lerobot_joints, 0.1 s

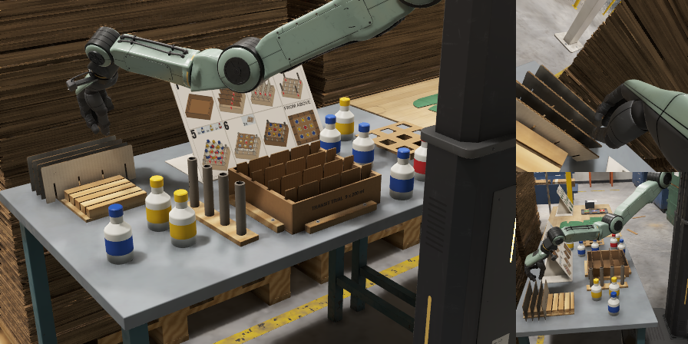R joints -36 55 44 -28 -72 30, 770 392 149, 1 -20 -98, 100 8 0, 12, tips 20 40 149, 31 71 150, 8 72 150, -13 48 80. Torso joints 654. Base. Camera -948 991 780, 78 -48 -39, -53 -85 -2
{"j1.pos": -35.9, "j2.pos": 54.7, "j3.pos": 43.8, "j4.pos": -28.1, "j5.pos": -71.9, "j6.pos": 30.2, "grip.pos": 10, "thumb_x.pos": 19.7, "thumb_y.pos": 40.5, "thumb_z.pos": 148.8, "index_x.pos": 31.0, "index_y.pos": 71.1, "index_z.pos": 149.6, "middle_x.pos": 8.4, "middle_y.pos": 71.9, "middle_z.pos": 149.9, "ring_x.pos": -13.3, "ring_y.pos": 48.1, "ring_z.pos": 79.5, "t1.pos": 653.8, "forward.pos": 0.0, "left.pos": 0.0, "turn_left.pos": 0.0}

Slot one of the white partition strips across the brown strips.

{"j1.pos": -36.0, "j2.pos": 54.0, "j3.pos": 45.6, "j4.pos": -28.1, "j5.pos": -72.8, "j6.pos": 29.9, "grip.pos": 10, "thumb_x.pos": 19.8, "thumb_y.pos": 39.9, "thumb_z.pos": 148.8, "index_x.pos": 31.1, "index_y.pos": 70.8, "index_z.pos": 149.6, "middle_x.pos": 8.3, "middle_y.pos": 71.3, "middle_z.pos": 149.9, "ring_x.pos": -13.3, "ring_y.pos": 48.2, "ring_z.pos": 79.1, "t1.pos": 653.8, "forward.pos": 34.8, "left.pos": 0.0, "turn_left.pos": 0.0}
